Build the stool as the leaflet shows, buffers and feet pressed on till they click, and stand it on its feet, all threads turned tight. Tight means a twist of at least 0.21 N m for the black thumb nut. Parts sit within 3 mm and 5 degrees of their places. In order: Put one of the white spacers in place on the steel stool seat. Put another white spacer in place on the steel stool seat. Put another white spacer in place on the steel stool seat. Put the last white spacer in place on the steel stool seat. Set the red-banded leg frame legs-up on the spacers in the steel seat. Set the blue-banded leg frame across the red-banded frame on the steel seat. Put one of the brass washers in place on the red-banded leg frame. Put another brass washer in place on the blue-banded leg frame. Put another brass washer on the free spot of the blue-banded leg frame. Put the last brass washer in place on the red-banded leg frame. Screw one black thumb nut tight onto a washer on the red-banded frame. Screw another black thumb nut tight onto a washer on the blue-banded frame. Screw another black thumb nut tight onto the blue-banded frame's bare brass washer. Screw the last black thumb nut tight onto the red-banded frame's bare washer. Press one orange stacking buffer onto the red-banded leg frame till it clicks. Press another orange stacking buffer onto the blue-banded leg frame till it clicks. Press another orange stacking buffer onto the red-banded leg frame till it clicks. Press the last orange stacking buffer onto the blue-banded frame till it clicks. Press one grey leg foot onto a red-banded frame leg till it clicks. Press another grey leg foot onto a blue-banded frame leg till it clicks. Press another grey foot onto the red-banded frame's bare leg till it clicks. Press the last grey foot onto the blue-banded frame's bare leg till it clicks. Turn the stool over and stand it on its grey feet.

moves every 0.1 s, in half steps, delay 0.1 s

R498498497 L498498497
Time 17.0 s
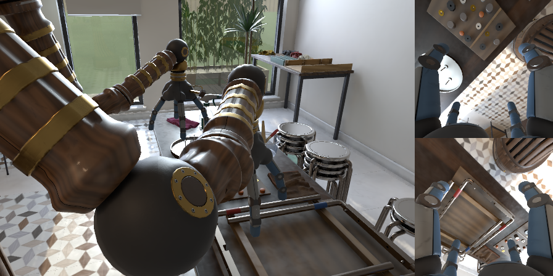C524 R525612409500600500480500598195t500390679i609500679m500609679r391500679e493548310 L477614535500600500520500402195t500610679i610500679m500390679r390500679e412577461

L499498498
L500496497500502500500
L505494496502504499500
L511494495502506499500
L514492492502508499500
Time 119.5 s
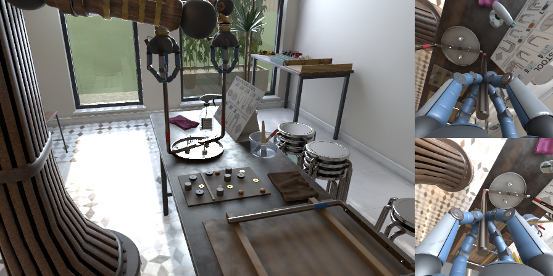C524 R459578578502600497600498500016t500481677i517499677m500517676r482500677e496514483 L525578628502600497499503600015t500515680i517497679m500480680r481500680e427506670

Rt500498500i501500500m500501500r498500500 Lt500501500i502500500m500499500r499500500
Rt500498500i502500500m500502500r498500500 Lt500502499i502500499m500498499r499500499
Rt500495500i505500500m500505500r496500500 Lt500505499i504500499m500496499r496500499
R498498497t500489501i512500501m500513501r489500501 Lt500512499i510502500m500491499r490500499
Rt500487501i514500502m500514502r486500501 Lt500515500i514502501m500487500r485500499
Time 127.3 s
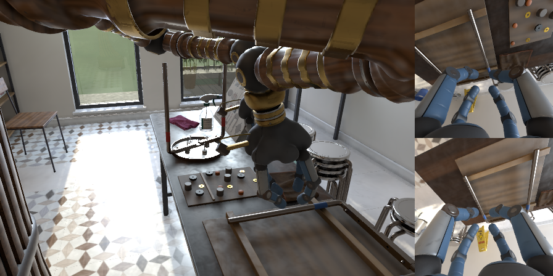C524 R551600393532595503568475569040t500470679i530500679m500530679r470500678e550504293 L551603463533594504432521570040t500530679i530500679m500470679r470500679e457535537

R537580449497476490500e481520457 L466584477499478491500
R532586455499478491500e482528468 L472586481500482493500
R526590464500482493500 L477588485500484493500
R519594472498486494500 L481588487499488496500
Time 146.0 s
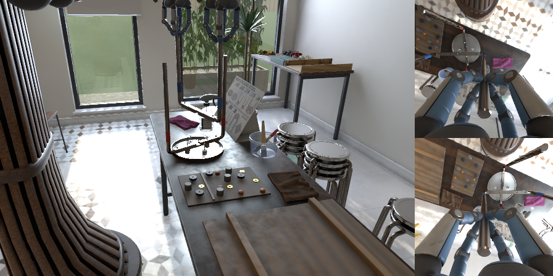C524 R517536569500600500515501599014t500482677i519500676m500516676r485500675e493456467 L468536635500600500401500515014t500518678i518502676m500484675r484501676e383478693

hold
Lt501491495i479501487m501512493r517503490
hold
hold
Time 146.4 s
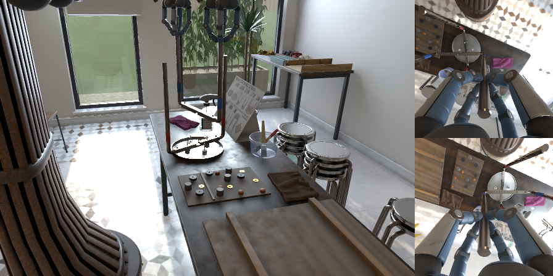C524 R518536569499600500515500599014t500482677i519500676m500516676r485500675e493456467 L468536635500600500401500515014t500518678i518502676m500484675r484501676e383478693

hold
hold
R496520495 L496518495
R496544498 L496542498
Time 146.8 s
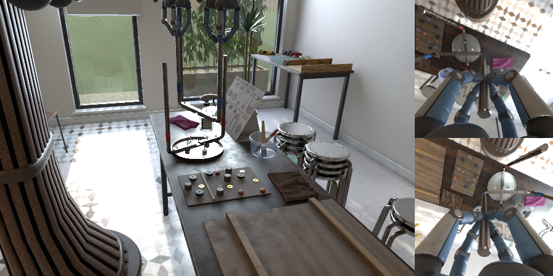C524 R517536569499600500515501599014t500482677i519500676m500516676r485500675e493456467 L468536635500600500401500515014t500518678i518502676m500484675r484501676e383478693

R496562498e512536506 L496562498
R498572497e510534507 L496572498
R496574498t501509496i483499490r516499490 L496574498
R496570498502498499500 L495570496e501540502
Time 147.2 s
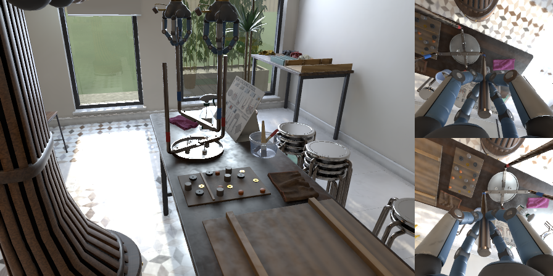C524 R517549569499600499515501599014t500482677i519500676m500516676r485500675e495462468 L468549635500600500401500515014t500518678i518502676m500484675r484501676e382486694

R496558495 L495556496e503532500
R496542495 L496540495e504524502
R496518495 L496520495e504512499
Le504508499
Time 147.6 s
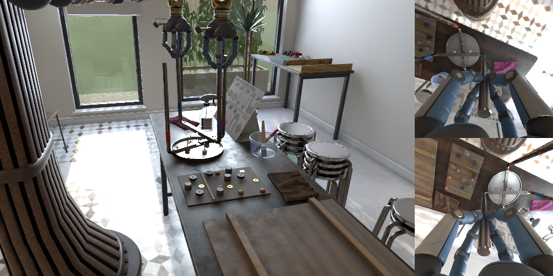C524 R517564569500600500514500599014t500482678i519499676m500516676r485499675e497470469 L468564635500600500401500515014t500518678i518502677m499484675r484501676e382494694

R498494497
hold
Lt501491495i478502486
hold
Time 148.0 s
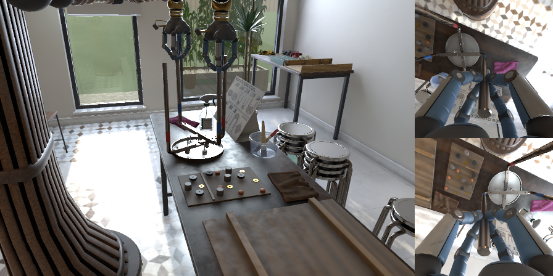C524 R517564569500600500514500599014t500482678i519499676m500516676r485499675e497470469 L467564635500600500401500515014t500518678i518502677m500484675r484501676e382494694

R500498497 L500496497
R502498496 L502496496
hold
hold
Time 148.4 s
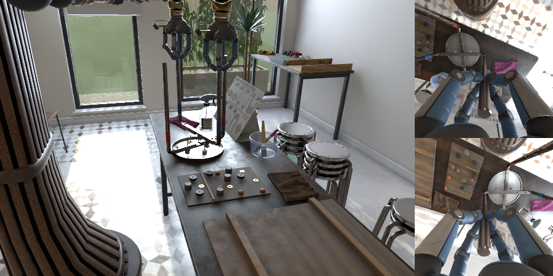C524 R517564569500600500514500599014t500482678i519499676m500516676r485499675e497470469 L468564635500600500401500515014t500519678i518502676m499485675r484501676e382494694

Rt501509494m502484490r516500490
hold
R496498495 L496498495
R495502494 L495502494
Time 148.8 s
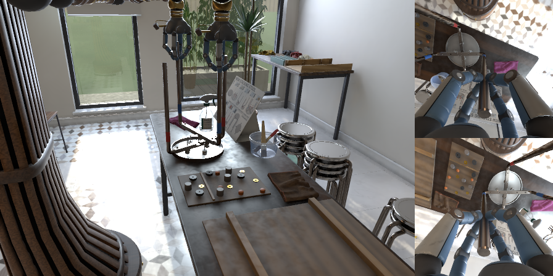C524 R517564569500600500514500599014t500482677i519499676m500516675r485499675e497470468 L468564635500600500401500515014t500519678i518502676m499485675r484501676e382494694

R495504494 L493504493
R495504494 L493504493t501491495i478501486m501511494r517503489
R495504494 L494504495500498500500t501491495
R495506494 L494506495t501491495
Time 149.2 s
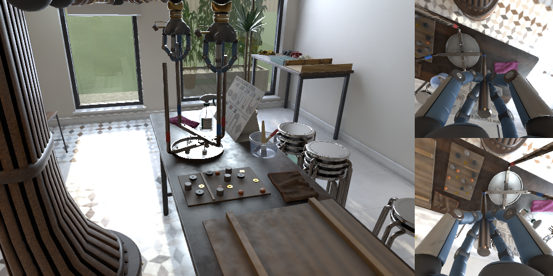C524 R517566568500600500514500599014t500482677i519499676m501516675r485499675e498471468 L467566634500600500401500515014t500519678i518502676m499485675r484502676e382495694

R495506494 L496506495t501491495
R496506495 L498506497t501491496
R498508497 L498506497t501491496
R498508497 L498506497t501491495
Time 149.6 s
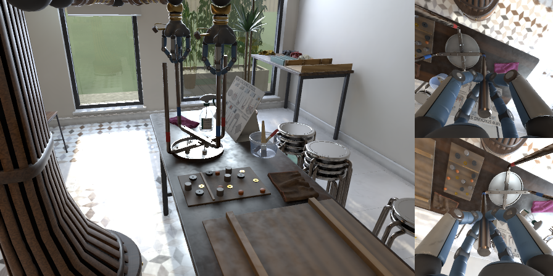C524 R516567568500600500514500599014t500482677i519499676m501516675r485499675e498472467 L467567634500600500401500514014t500519678i518502676m499485675r484502676e382496694

R498508497t501509495i482500489m501485491 L498506497t501490495
R498506497e501504509 L498506497t501491495
R498508497 L498508497t501491495
R498512497 L498512497t501491495
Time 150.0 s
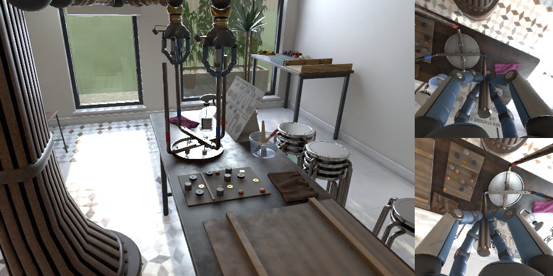C524 R516569568500600500514500599014t500482677i519499676m500515675r485499675e498473468 L467569634500600500401500514014t500519678i518502676m499485675r484502676e382497694

R500498497 L499498498t501491495
R503498500t501509496 Lt501490495r516502490
Rt501509495r515500491 Lt501490495
Rt501510495 L498498497t501490495
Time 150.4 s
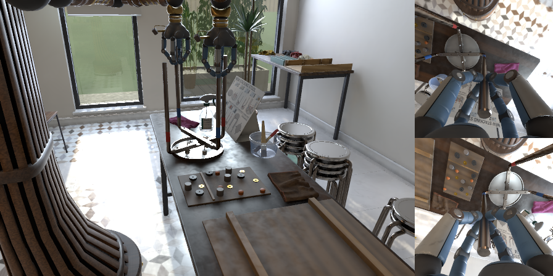C524 R516569568500600500514500599014t500482677i519499676m501515675r485499675e498473468 L467569634500600500401500514014t500519678i517502676m499485675r484502675e382497694

Rt501510495 Lt501490495i478501486
Rt501510495 Lt501490495
R499500496t501510495 Lt501490494
R498502497t501510495 L499500498t501490494m501510494
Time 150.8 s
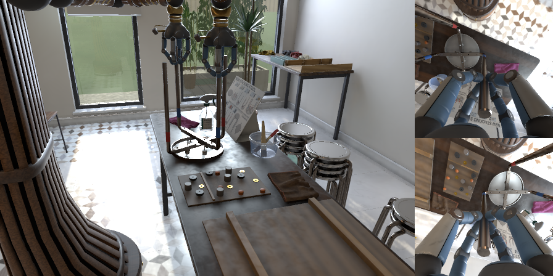C524 R516570568500600500514500599014t500482678i519499676m501515675r485499675e498473468 L467569634500600500401500514014t500519678i517502676m499485675r484502675e382497694

R496502498t501510495 L497502500t501490494
R495504496502498499500t501510494 L494504499t501490495
R495504496t501510494 L493504497t501490495
R495504496500500500500t501509495 L496506498t501490495
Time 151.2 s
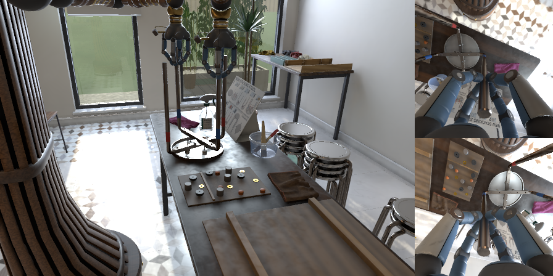C524 R516571568500600500514500599014t500482678i519499676m500516675r485499675e498474468 L467571634500600500401500514014t500519678i517502676m499485675r484502675e381498694

R496506495500502500500t501509495 L499506498500502500500t501490495
R496508495t501509495 L500506500t501490495
R495508494500502500500t501509495 L500506500500502500500t501490495
R495506494500504500500t501509495 L500506500500504500500t502490495
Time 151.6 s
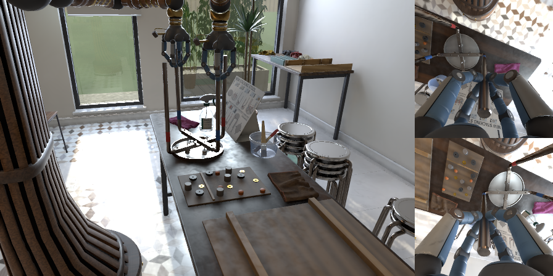C524 R516573568500600500514500599014t500482677i519499676m500516675r485499675e498475468 L467573634500600500401500515014t500519678i517502676m499485675r484502675e381499694

R495508494t501509495 L500508500t502490495m501510495
R495508494t502509495 L500508500t502490495r516502491
R496508495t502509495 L499508498t502490494i478501485
R498508497t502509495 L498508497t502490494
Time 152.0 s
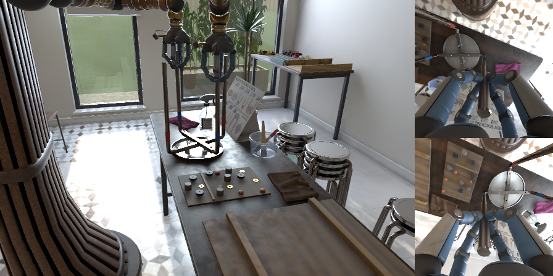C524 R515575568500600500516500599014t500482677i519499676m500516675r485500675e499476468 L467575635500600500401500517014t500519678i518502676m499485675r484502675e381501694

R498508497t502509495e501506509 L496508498t502490494m501510494
R499506496t502509495e501506509 L495506496t502490494
R500510497500498500500t502509495e501510509 L494508495500498500500t502490495i478501486
R499498498500500500500t502509495 L500498497500500500500t502490495
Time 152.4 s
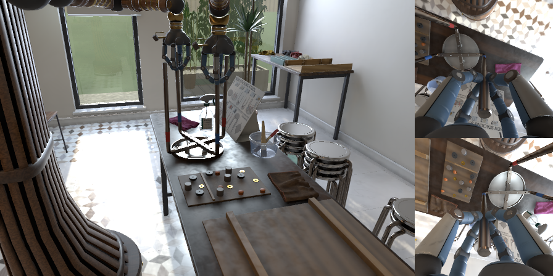C524 R515576568500600500516500599014t500482677i519499676m501516675r485500675e499476468 L467576635500600500401500516014t500519678i517502676m499485675r484502675e381502694

R498500494500500500500t502509495 L504498502500500500500t502490495
Rt502510495 L503500500t502490494
Rt502510495i481500489 Lt502490495
Rt502510495 Lt502490495
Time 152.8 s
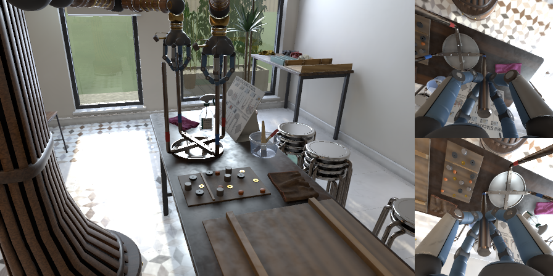C524 R515577568500600500516500599014t500482677i519499676m500516675r485499675e499477468 L468577635500600500401500516014t500519678i518502676m499485675r484502675e382502694

Rt502510495 Lt502490495m501510495
Rt502510495r514500491 Lt502490494
R498500497500498500500t502509494 L496500498502498499500t502490494i477501485
R499502498t502509494 L495502496t502490494
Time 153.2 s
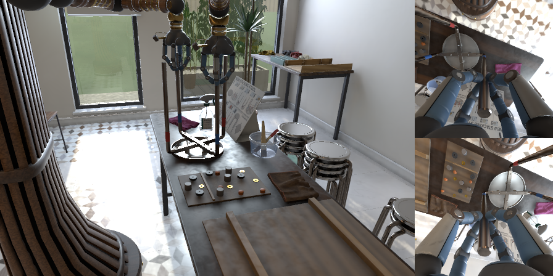C524 R515577568500600500515500599014t500482678i519499676m500516675r485500675e499477468 L467577635500600500401500516014t500519678i518502676m500485675r484502676e381502694

R500502497t502509494 L495502496t502490494
R500500497t502510495 L495500496500498500500t502490494
R500500497500498500500t502510495 L494500495t502490495
R500498497500496500500t502510495 L494498495500498500500t502490495
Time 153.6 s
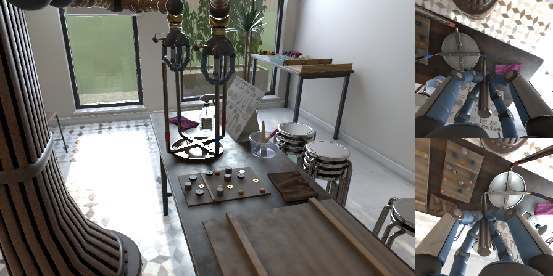C524 R515578568500600500515500599014t500482677i519499676m500516675r485499675e499477468 L467578635500600500401500515014t500519678i518502676m500485675r484502676e381503694

Rt502510494 Lt502490495
Rt502510494 Lt502490494
Rt502510495i481499488r514500492 Lt502490494
Rt502509495 Lt502490494i477500485
R499498496t502508496i483499490m501487493r512500493 Lt501491496i480500488m501508496r514502492
Rt501504498i493500496m500495497r505500497 Lt501496498i491500495m500504498r506501497
Rt500500499i501500500m500501500r499500500 Lt500501500i500501500m500499500r499500500
Rt500499500i501500500m500501500 Li501500500r499500500
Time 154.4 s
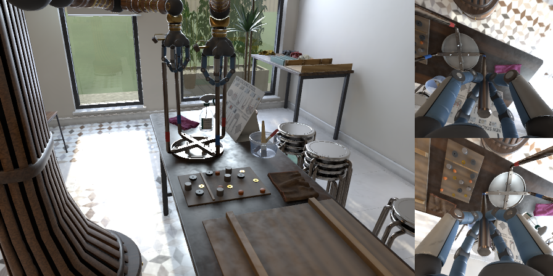C524 R515578568500600500513500599015t500482678i519499676m500516676r485499675e499478469 L466578634500600500401500514015t500519678i518502677m500484676r484502676e381503694

Rt500498500i501500500m500501500r499500500 Lt500502500i501500500m500499500r498500500
Rt500498500i501500500m500501500r498500500 Li501500499m500498499
Rt500495500i504500500m500504500r495500500 L498498497t500505500i504500499m500496500r496500500
Rt500489501i512500501m500513501r487500502 Lt500511500i513499500m500486501r488499501
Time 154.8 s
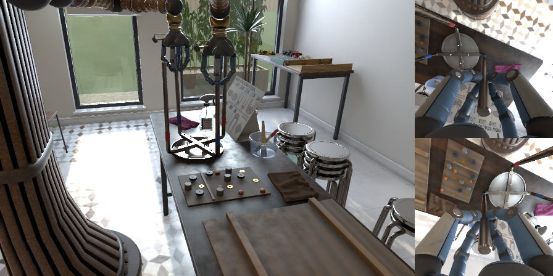C524 R515578568500600500513500599020t500479678i522499677m500518676r482500675e499478469 L466578634500600500401500514020t500522678i521502677m500481676r481501676e381503694

Rt500487501i513500501m500515502r485500503 Lt500512500i514498501m500485502r485499502
Rm500512502r487500503 Lt500509500i511498502m500488502
Rt500495500i504501501m500507502 Lt500504501m500493502r493499502
hold
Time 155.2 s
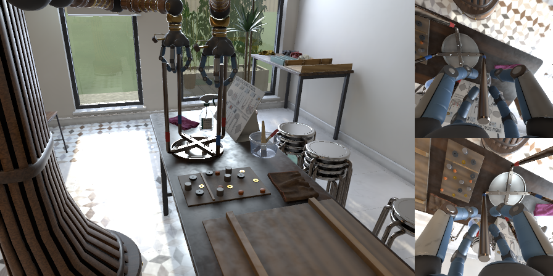C524 R515578568500600500513500599046t500466679i534499678m500532678r468500678e499478469 L466578634500600500401500514046t500534678i533501677m500468677r468501678e381503694

Li501500501
Rr499500500
R499496498i501500500 L499496498r499500500
Lt500501500
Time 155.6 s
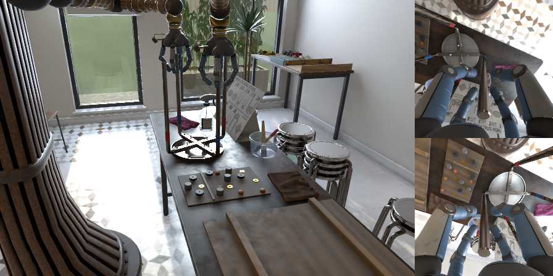C524 R515578568500600500513500599051t500464679i535500679m500535679r465500679e499478469 L466578634500600500401500514051t500535679i536500679m500465678r465500679e381503694

hold
R498480497 L498480497
R498454497 L498454497
R496434495e495468496 L498434497
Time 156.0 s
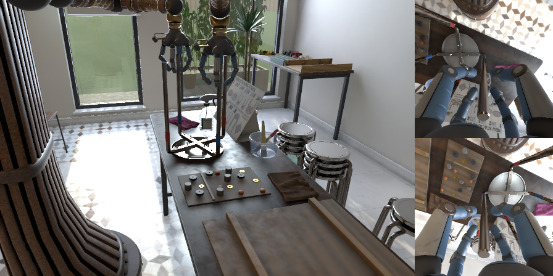C524 R516576568500600500513500599051t500464679i536500679m500535679r465500679e499477468 L466576634500600500401500514051t500536679i536500679m500465679r464500679e381502694

R495426496e493460500 L496426495
R498422497e492462503 L498422497
R499422498e492468503 L498422497
R499432498500500500500e494472505 L500432497
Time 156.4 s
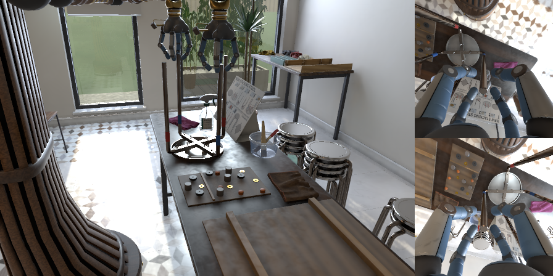C524 R515558568500600500513500599051t500464679i536500679m500535679r465500679e496466466 L466558634501600500401501514052t500536679i536500679m500465679r464500679e381491695

R499444498 L499444496
R499466498 L498466497
R499488496 L499488498
L499498498
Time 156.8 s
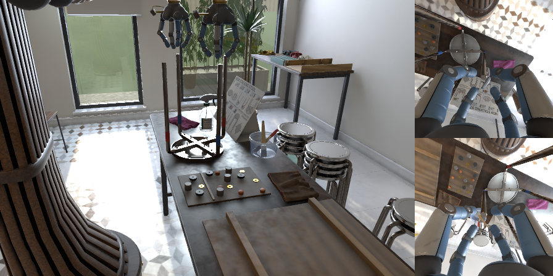C524 R515549568500600500513500599051t500464679i536500679m500535679r465500679e496462466 L466549634501600500401500514052t500536679i536500679m500465679r464500679e381487694

hold
hold
hold
hold
R496498495
